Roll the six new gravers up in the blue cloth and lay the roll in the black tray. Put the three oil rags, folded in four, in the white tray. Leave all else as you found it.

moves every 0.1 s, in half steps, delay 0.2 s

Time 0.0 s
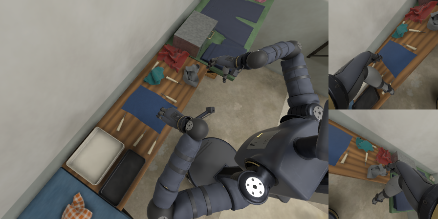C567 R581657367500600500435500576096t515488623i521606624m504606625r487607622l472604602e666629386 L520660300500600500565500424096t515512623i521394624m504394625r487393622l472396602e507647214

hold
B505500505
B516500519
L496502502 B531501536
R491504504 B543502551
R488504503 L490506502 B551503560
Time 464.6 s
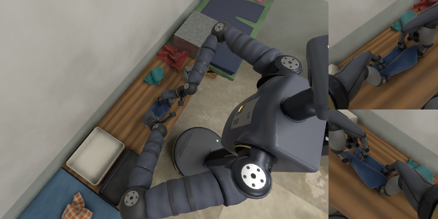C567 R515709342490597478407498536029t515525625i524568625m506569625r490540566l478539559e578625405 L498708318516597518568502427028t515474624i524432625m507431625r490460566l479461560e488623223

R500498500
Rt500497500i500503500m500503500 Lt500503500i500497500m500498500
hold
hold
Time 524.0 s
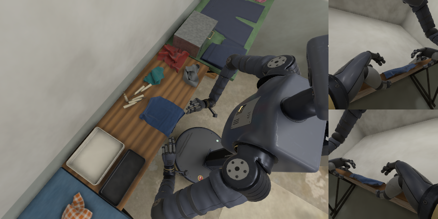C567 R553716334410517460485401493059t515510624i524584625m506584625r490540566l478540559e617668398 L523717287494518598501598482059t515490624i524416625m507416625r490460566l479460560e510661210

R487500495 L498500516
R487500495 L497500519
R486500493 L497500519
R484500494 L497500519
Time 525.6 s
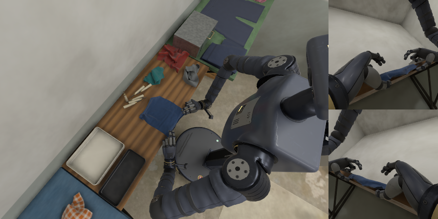C567 R545713331410517460484402492059t515510624i524584625m506584625r490540566l478540559e613668397 L524713295493518598501598482059t515490624i524416625m507416625r490460566l478461560e508661212

R502488499 L506486498
R502486499 L502484499
R502486499 L500484500
R502486499 L498486501
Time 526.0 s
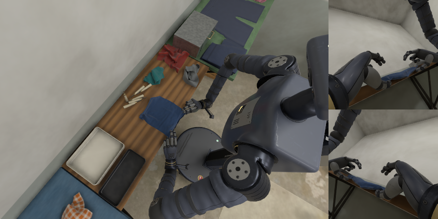C567 R545710331410517460484402493059t515510624i524584625m506584625r490540566l478540559e614667399 L525710294494518598501598482059t515490624i524416625m507416625r490460566l478461559e508659210

R500486500 L496486502
R500488500 L493486503
R500490500 L495490504
hold
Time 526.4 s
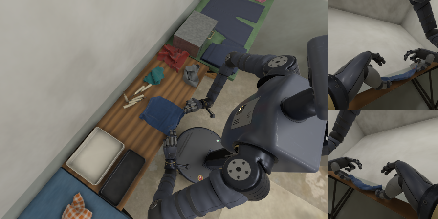C567 R545707331410517460484402492059t515510624i524584625m506584625r490540566l478540559e615665400 L524707295494518598501598482059t515490624i524416625m507416625r490460566l478461559e507656208

L498500501
hold
hold
hold
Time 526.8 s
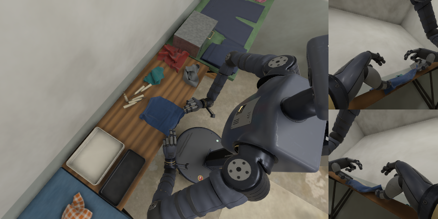C567 R545707331410517460484401492059t515510624i524584625m506584625r490540566l478540559e615665401 L524707295494518598501598482059t515490624i524416625m507416625r490460566l478461559e507656208

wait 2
L504504500
R500498500i500499500 L509508501
R500494500 L513512501
R498494501t500501500m500499500 L513514501
R498494501 L512514503
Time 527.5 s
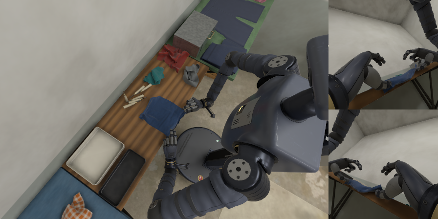C567 R545706331410517460484401493059t515510624i524583625m506584625r490540566l478540559e615665401 L525708295494518598501598482059t515490624i524416625m507416625r490460566l478461559e507658209

R498494501t500502500i500499500 L509516505
Rm500499500 L506518508
R498496501 L504518509
Rm500499500 L504518509
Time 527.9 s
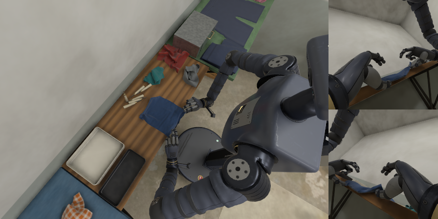C567 R545705331410517460484401493057t515511624i524582625m506583625r490540566l478540559e615664401 L528712297494517598501598483059t515490624i524416625m507416625r490460566l478461559e509661212

Rt500501500 L504518509
Rt500506500i500497500m500498499r500500499l501500499 L502514510
R498500501t500502500i500498500m500498500r499500500l501499500 L499510509
Rt500504500i500498500m500498500r500500499 L498506510
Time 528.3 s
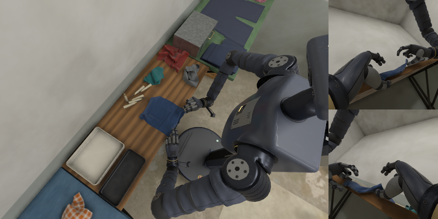C567 R545705331410517460484402492054t515513624i524582625m506582625r490540566l479540559e615664402 L528716299494517598501598483059t515490624i524416625m507416625r490460566l478461559e510664214

R498500501t500499500m500501500r500500501 L493502509
R498500501m500499500 L488500512
R496500502499500498500t500500501m501500500 L486498513
Rt500500501i500499500m500498500 L487496510l500500501
